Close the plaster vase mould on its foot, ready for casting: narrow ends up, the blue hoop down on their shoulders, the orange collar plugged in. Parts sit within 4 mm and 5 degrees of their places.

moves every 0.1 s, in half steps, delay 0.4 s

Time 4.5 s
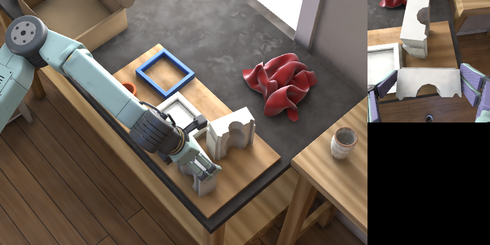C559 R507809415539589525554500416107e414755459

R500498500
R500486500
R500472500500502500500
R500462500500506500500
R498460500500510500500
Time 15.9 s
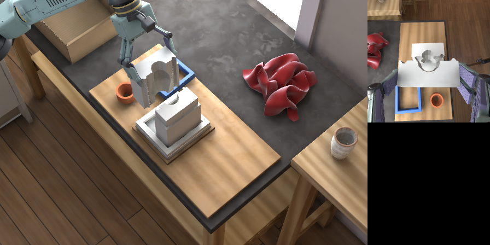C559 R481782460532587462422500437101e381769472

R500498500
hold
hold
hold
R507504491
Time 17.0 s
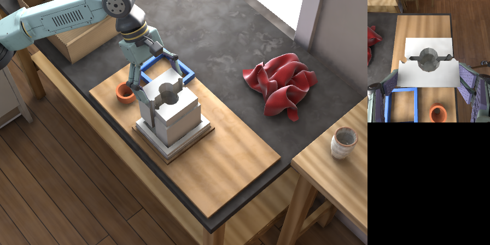C559 R484797456533587463424501435101e380777473

R500516500
hold
hold
R498504500500500500518
hold
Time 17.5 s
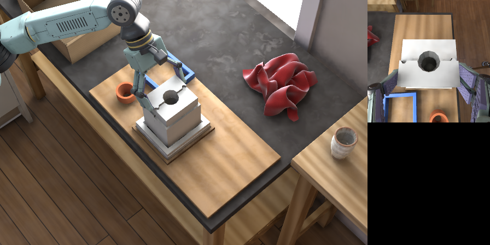C559 R486802454533587463424501435101e381779472

hold
hold
hold
hold
R500498500
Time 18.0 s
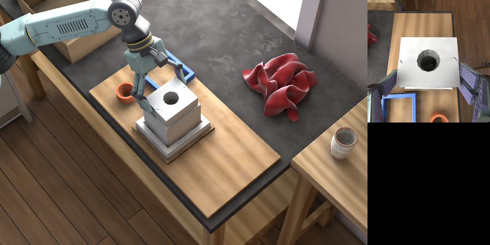C559 R486803454533587463424500435108e381780472

R500486502
R497472506
R495456507
R492446511
R490464525502498502500
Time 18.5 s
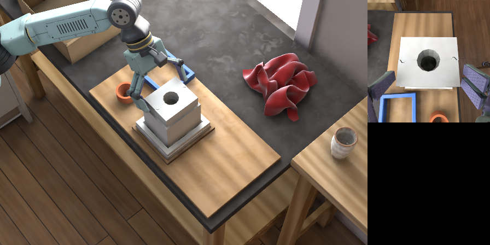C559 R486803454533587463424500435120e380780472

R492490541
R494524558502498502500
R496550570
R495564576502496502500
R495568576
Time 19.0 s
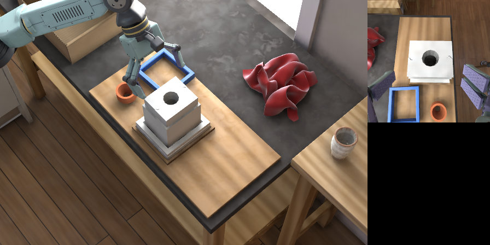C559 R484793459532587464425500434120e381774472

R495568576502496500500
R497570576504496501500
R496564570504496503500
R497556562
R497542546502498500500
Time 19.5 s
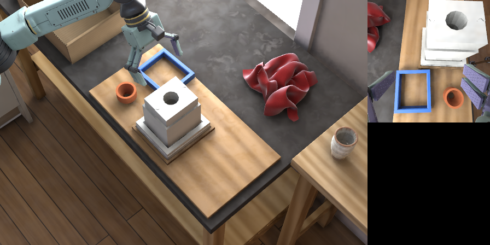C559 R483807478532588465426500433120e381779472

R500528530502498500500
R500512514
hold
hold
hold
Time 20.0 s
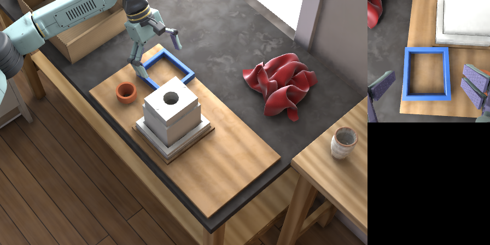C559 R482821493532589466428500431120e384784472

R503510496
R505524495
R507536491
R509542491
R507536491
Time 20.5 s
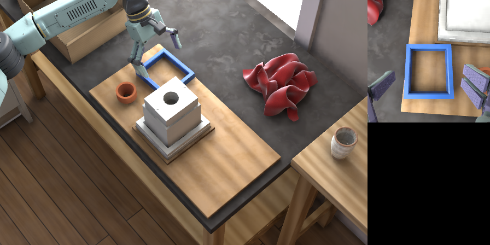C559 R482822494532589467428500431120e385785472

R505526493
R503514496
hold
hold
hold
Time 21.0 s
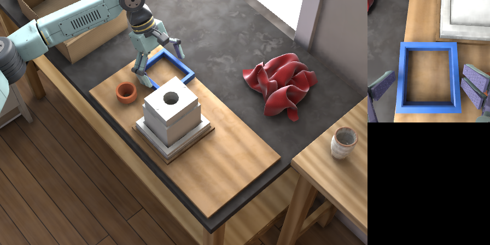C559 R484832492532589467428500431120e385789471

R500498500500500500477
hold
R500500500
hold
hold
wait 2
